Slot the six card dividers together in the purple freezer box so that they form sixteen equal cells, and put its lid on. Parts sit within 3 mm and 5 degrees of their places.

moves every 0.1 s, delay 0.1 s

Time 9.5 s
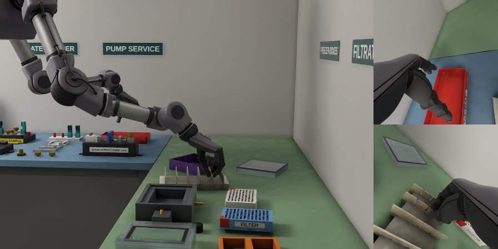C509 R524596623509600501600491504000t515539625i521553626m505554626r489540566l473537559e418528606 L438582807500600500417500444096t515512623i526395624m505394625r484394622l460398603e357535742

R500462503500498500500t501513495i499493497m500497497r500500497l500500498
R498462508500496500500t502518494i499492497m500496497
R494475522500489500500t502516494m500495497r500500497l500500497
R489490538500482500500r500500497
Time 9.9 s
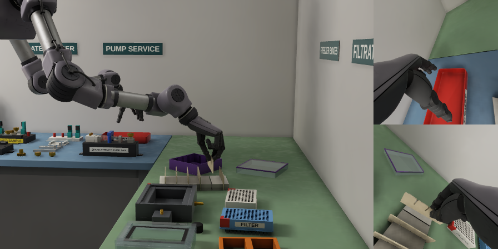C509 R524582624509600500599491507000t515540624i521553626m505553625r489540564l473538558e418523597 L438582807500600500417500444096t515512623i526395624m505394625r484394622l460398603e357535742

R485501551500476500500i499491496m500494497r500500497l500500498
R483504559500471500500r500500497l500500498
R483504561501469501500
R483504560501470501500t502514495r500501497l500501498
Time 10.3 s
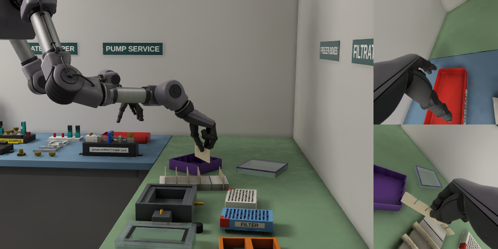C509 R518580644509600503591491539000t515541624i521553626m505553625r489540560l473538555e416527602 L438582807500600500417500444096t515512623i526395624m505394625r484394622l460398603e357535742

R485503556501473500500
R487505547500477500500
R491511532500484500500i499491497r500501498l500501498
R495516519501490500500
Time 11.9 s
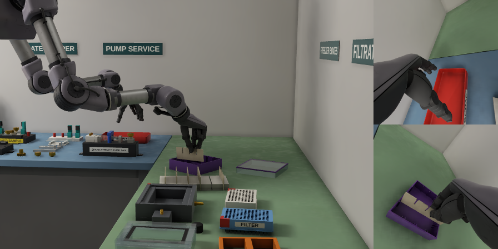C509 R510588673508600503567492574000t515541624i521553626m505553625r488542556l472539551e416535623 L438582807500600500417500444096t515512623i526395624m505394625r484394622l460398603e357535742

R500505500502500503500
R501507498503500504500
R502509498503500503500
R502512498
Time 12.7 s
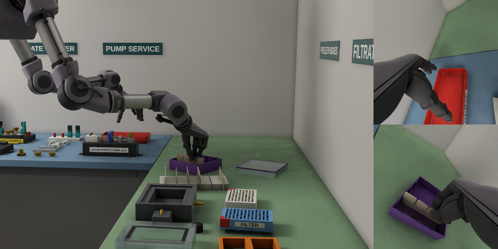C509 R510596672504600507568493573000t515541624i521553626m505553625r488543556l472540550e418534624 L438582807500600500417500444096t515512623i526395624m505394625r484394622l460398603e357535742

R500503500
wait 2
Rt501507498i500495498m500497499
R500499500t500499500i500499500m500499500
R499497500i500501500m500501500
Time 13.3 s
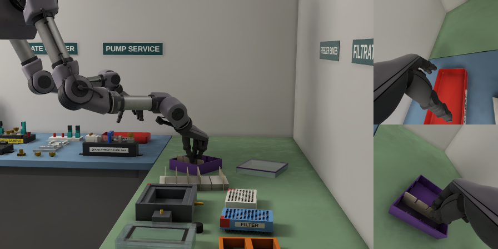C509 R510597672504600507568492573000t515541624i521553626m505554625r488543556l472540550e418534625 L438582807500600500417500444096t515512623i526395624m505394625r484394622l460398603e357535742

R500493500i500501500
R500487500t500500499i500501500m500502500
R501480499501501500500i500502500
R503478493500503500500t500495500i500505500m500505500
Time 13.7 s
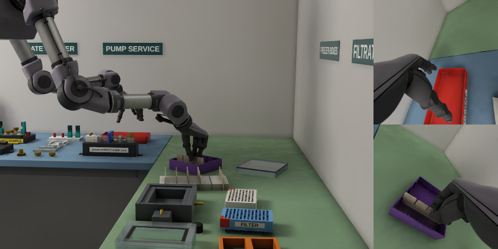C509 R510594672504600507568492573001t515539624i521554626m505555625r488543556l472540550e418534624 L438582807500600500417500444096t515512623i526395624m505394625r484394622l460398603e357535742

R507480485500506500500t500494500i501507499m500506500r500498505l500499504
R513489473500512500500m500504500r500499505l501497505
R518497460500519500500t500498500r500499505l501498506
R522502450499523500500i500501500r500499505l500499505
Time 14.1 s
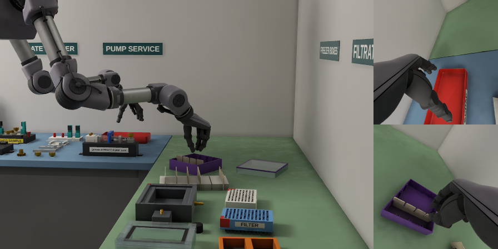C509 R513586666504600507575492566012t515534624i522561625m505561625r488541560l473539554e419532617 L438582807500600500417500444096t515512623i526395624m505394625r484394622l460398603e357535742

R525503445499525499500r500499505l500500504
R527503443499526499500
R526503445499525499500i500499500
R524502450499523498500
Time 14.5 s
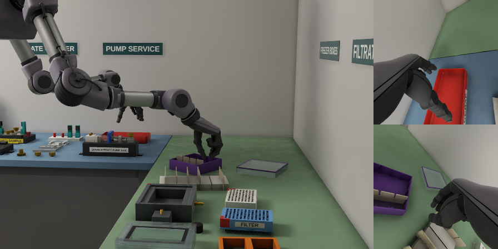C509 R524587643506600504593493535013t515533624i522562625m505561625r489540565l473538559e421528609 L438582807500600500417500444096t515512623i526395624m505394625r484394622l460398603e357535742

R520503456499521498500
R513509471499514499500
R508513484499508500500
R503511494
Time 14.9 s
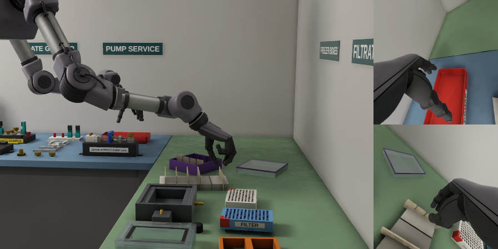C509 R532589625509600501599491508013t515533624i522561625m505561625r489540566l473538559e425526609 L438582807500600500417500444096t515512623i526395624m505394625r484394622l460398603e357535742

R501504499
hold
hold
R500510500
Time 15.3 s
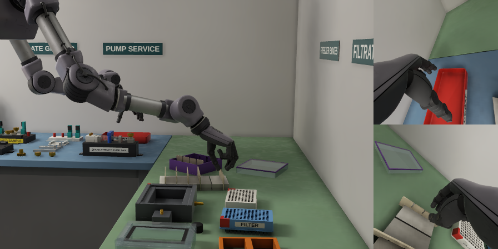C509 R533591623508600500600491505013t515533624i522561625m505561625r489540566l473538559e426526611 L438582807500600500417500444096t515512623i526395624m505394625r484394622l460398603e357535742

R499517500
R499513501
hold
hold
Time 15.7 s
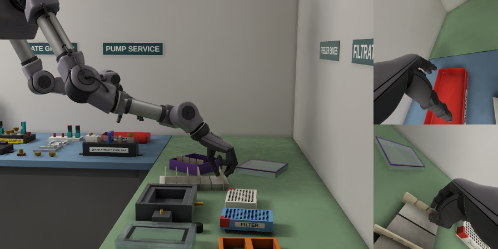C509 R533596623508600500600492505013t515533624i522561625m505561625r489540566l473538559e427527613 L438582807500600500417500444096t515512623i526395624m505394625r484394622l460398603e357535742

R500500500
Rt500501500i500499500m500499500
R500501500t500504500i500495500m500496500
Rm500496500
R500501500t500504500i500495500m500495500
Rt500504500i500495500m500495500
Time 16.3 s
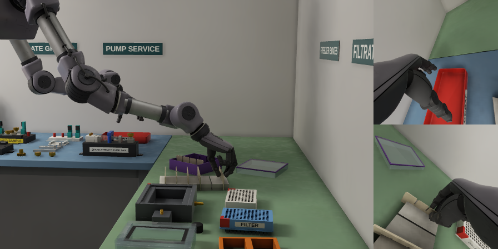C509 R533596623508600500600491505006t515536624i521557625m505558625r489540566l473538559e427527614 L438582807500600500417500444096t515512623i526395624m505394625r484394622l460398603e357535742

Rt500504500i500495500m500495500
R500498500t500504500m500496500
R500487500t501503499i500498499m500499499
R500474500t501508497i500496498m500497498r500500498l500500498
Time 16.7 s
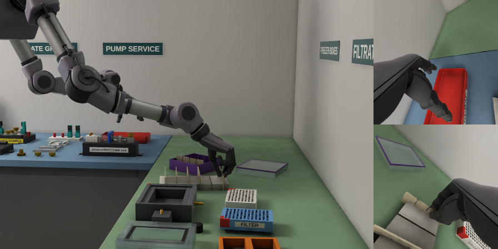C509 R533596623508600500600492505000t515538625i521553626m505553626r489540566l473538559e427527614 L438582807500600500417500444096t515512623i526395624m505394625r484394622l460398603e357535742

R500464501t502513495i500494497m500495497r500500497
R499462505500498500500t501513495i499493497l500500497
R495473517500493500500t501513495i499492497m500494497r500500497
R491487530500487500500r500500497l500500498
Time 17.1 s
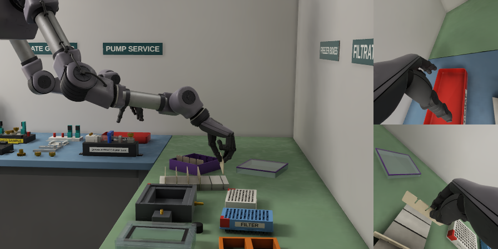C509 R533583624509600500599491506000t515540624i521553625m505553625r489541563l473538557e425524605 L438582807500600500417500444096t515512623i526395624m505394625r484394622l460398603e357535742

R486498544500482501500l500500498
R484502552500478501500r500500497l500500498
R483503555501476500500
R482503555501476500500r500501497l500501498
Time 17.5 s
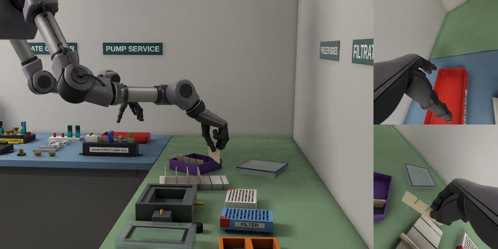C509 R527580641508600502595492530000t515540624i521553625m505552625r489541560l473538554e423527608 L438582807500600500417500444096t515512623i526395624m505394625r484394622l460398603e357535742

R482504557501475501500
R483504556501476501500
R485503550501479500500r500501499l500501498
R488505540500483500500
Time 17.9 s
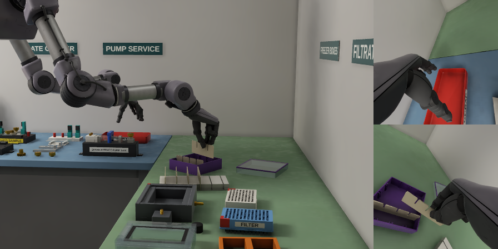C509 R520582665507600505578492562000t515540624i521553625m505552625r488541557l473539553e422531619 L438582807500600500417500444096t515512623i526395624m505394625r484394622l460398603e357535742

R492511526500488501500
R495515516501493501500
R498511506
R500504501
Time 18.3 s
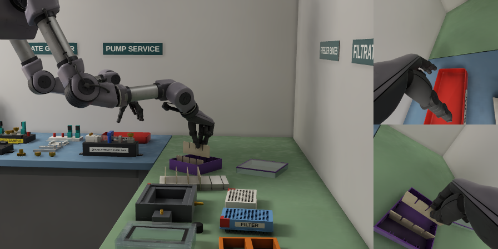C509 R516586678505600507565492575000t515540624i521553625m505552625r488542556l472539551e423533628 L438582807500600500417500444096t515512623i526395624m505394625r484394622l460398603e357535742

R501501499500500500500
hold
R500500500499500499500
R499500501498500497500
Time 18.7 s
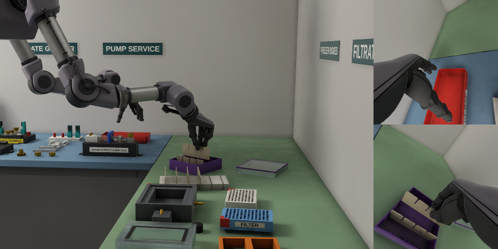C509 R516587679505600507565492576000t515540624i521553625m505552625r488542556l472539551e423533629 L438582807500600500417500444096t515512623i526395624m505394625r484394622l460398603e357535742

R498500501496499495500
R499503500497499496500
R500505500499500498500
R499505501
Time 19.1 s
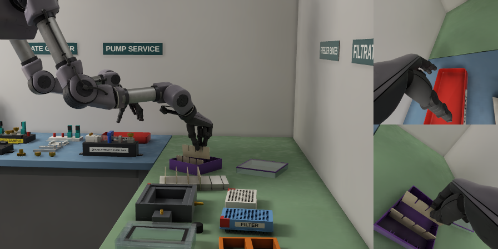C509 R515587679510599503564491577000t515540624i521553625m505552625r488542556l472539551e421534630 L438582807500600500417500444096t515512623i526395624m505394625r484394622l460398603e357535742

R499505501501500501500
R500506500502500503500
R502506498503500504500
R502509498503500503500
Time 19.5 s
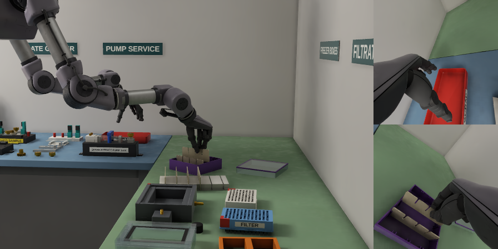C509 R515590679509600504564491576000t515540624i521553625m505552625r488542556l472539551e421534631 L438582807500600500417500444096t515512623i526395624m505394625r484394622l460398603e357535742

R502512499502500502500
R501512499
R500511500
R500509500
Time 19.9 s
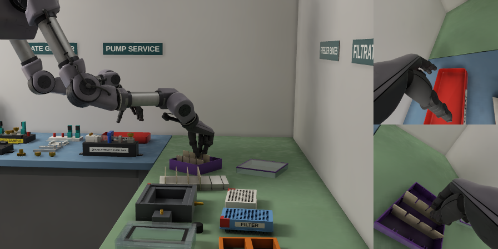C509 R516594679505600507564491576000t515540624i521553625m505552625r488542556l472539551e424533631 L438582807500600500417500444096t515512623i526395624m505394625r484394622l460398603e357535742

R500506500
R500503500
hold
hold
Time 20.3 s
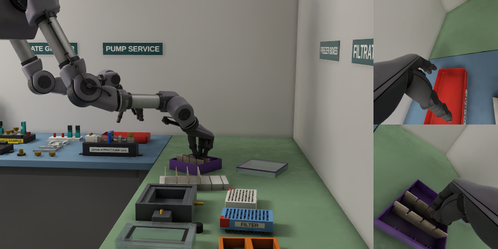C509 R516597678505600507564491576000t515540624i521553625m505552625r488542556l472539551e424533632 L438582807500600500417500444096t515512623i526395624m505394625r484394622l460398603e357535742

R500500500t501506498i500496499m500497499
R500499500t501500500i500499500m500499500
R500497500t500499500i500501500m500501500
R500493500
R500485500t500500499i500501500m500501500
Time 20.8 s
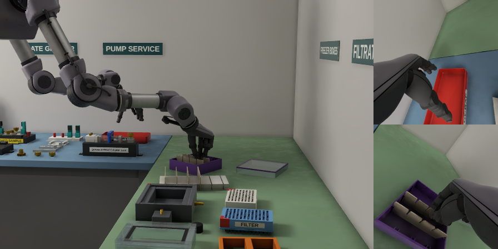C509 R516596678505600507564491576000t515538624i521554626m505553625r488542556l472539551e424533632 L438582807500600500417500444096t515512623i526395624m505394625r484394622l460398603e357535742

R500478498500501500500t500499500i500502500m500502500
R497478491500504500500t500495500i500505500m500505500
R494482481500508500500t500494501i501506500m500506500r500499505l500499504
R488491466500514500500t500496500l500498506
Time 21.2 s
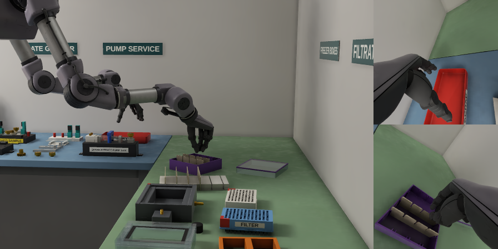C509 R515588676506600507567491573006t515535624i521557626m505557625r488542556l472539551e422533628 L438582807500600500417500444096t515512623i526395624m505394625r484394622l460398603e357535742

R484498452500519500500r500499505l500499506
R480503443500524500500m500501500r500499505l500500504
R479503439500526500500r500499504l500500503
R479503438500526500500r500499503
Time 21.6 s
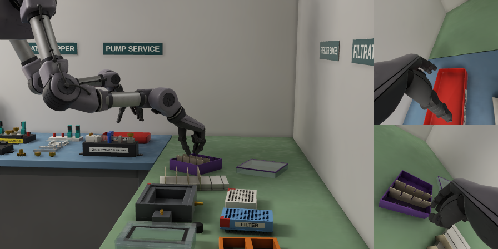C509 R508587655508600505586491550012t515533624i522561626m505560625r489540564l473538558e411532610 L438582807500600500417500444096t515512623i526395624m505394625r484394622l460398603e357535742

R480503438499526500500
R481503441499525500500
R483504450500521500500
R489509466500515500500
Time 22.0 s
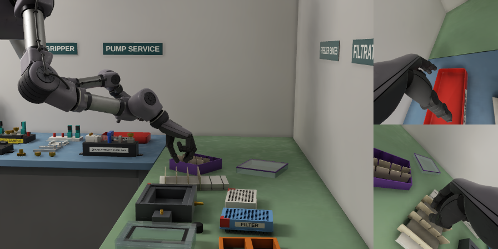C509 R499588629509600501598491516012t515533624i522561626m505561625r489540566l473538559e401524590 L438582807500600500417500444096t515512623i526395624m505394625r484394622l460398603e357535742

R493514480500509500500
R496511491500504500500
hold
hold
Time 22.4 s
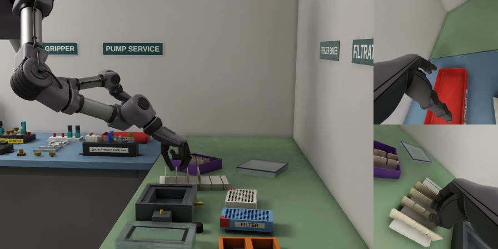C509 R497592622509600500600491505013t515533624i522561626m505561625r489540566l473538559e398521586 L438582807500600500417500444096t515512623i526395624m505394625r484394622l460398603e357535742

hold
hold
hold
R501509501
R501516501
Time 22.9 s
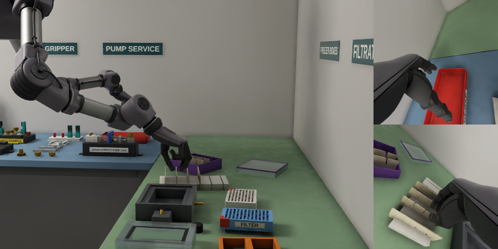C509 R497592622509600500600491505012t515533624i522561626m505561625r489540566l473538559e398521586 L438582807500600500417500444096t515512623i526395624m505394625r484394622l460398603e357535742

R500512502
R500504500
hold
hold
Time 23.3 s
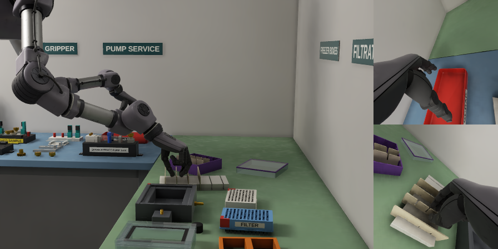C509 R497596622509600500600491505013t515533624i522561626m505561625r489540566l473538559e397525590 L438582807500600500417500444096t515512623i526395624m505394625r484394622l460398603e357535742

R500501500i500497500m500498500
R500501500t500503501i499494500m500495500
hold
Rt500504500i499493499m500495500
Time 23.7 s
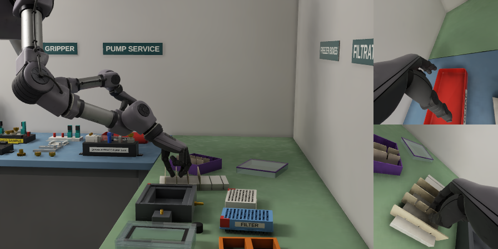C509 R497597622509600500600491505008t515534625i521557626m505557625r489540566l473538559e397525590 L438582807500600500417500444096t515512623i526395624m505394625r484394622l460398603e357535742

Rt500506500m500495500
R500498500t500506500m500495500
R500485500500501500500t500501500i500499500m500499500
R500470500t501505497i500496498m500498498
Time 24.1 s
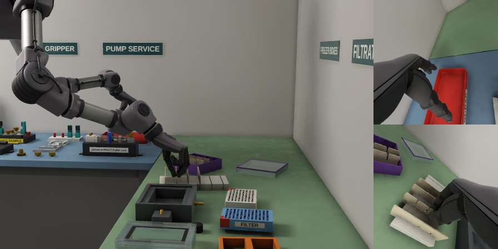C509 R497596622509600500600491504000t515538625i521553625m505553626r489540566l473538559e397524590 L438582807500600500417500444096t515512623i526395624m505394625r484394622l460398603e357535742

R502462503500499500500t501511495i499493497m500496496r500500497l500500497
R504462509500496500500t502514494i499493497m500494496
R509475523500491500500m500495498r500500497
R514491537500486501500r500500497l500500498
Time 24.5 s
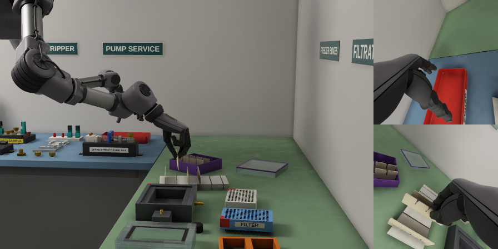C509 R498580625509600500599491508000t515539624i521552625m505552624r489540563l473538557e401516580 L438582807500600500417500444096t515512623i526395624m505394625r484394622l460398603e357535742

R519500551501481501500t502512496l500500498
R522502557501479500500i499493497r500500497l500500498
R524503561500477500500r500501497l500501498
R524503561500477500500
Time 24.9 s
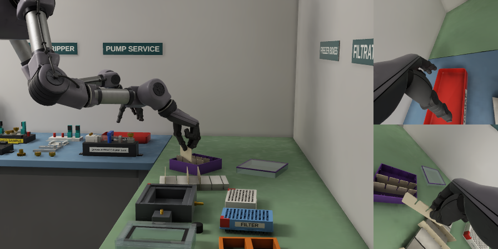C509 R506580646508600503593492535000t515539624i521551625m505552624r489540560l473538554e407526595 L438582807500600500417500444096t515512623i526395624m505394625r484394622l460398603e357535741

R524503561500477500500r500501498l500501498
R524503560500477500500
R521503555500479499500
R518504546501482499500m500496498r500501499l500501499
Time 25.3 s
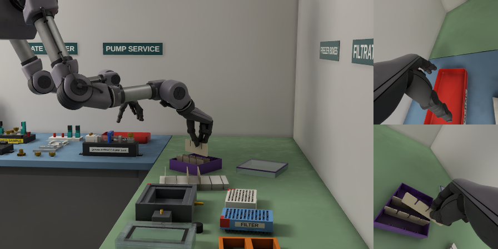C509 R517582673506600506577492564000t515539624i521551625m505552624r488541557l473539552e419533621 L438582807500600500417500444096t515512623i526395624m505394625r484394622l460398603e357535741

R511510530500487500500
R507515517500493500500
R502512507
hold
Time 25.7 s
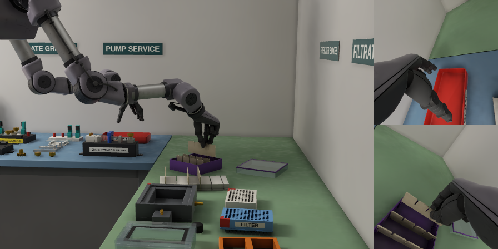C509 R521586685505600507565491575000t515539624i521551625m505552624r488542556l472540551e428531636 L438582807500600500417500444096t515512623i526395624m505394625r484394622l460398603e357535741

hold
hold
R500501501497500498500
R499502502494500496500
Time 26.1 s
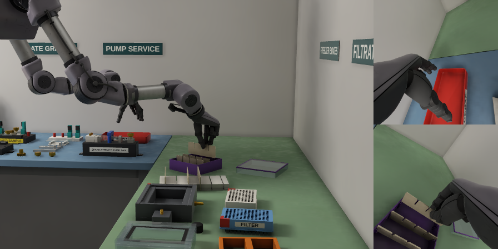C509 R521587684505600507565491575000t515539624i521551625m505552624r488542556l472540551e428531637 L438582807500600500417500444096t515512623i526395624m505394625r484394622l460398603e357535742

R499503503
R499505501
R500505500
R499505501
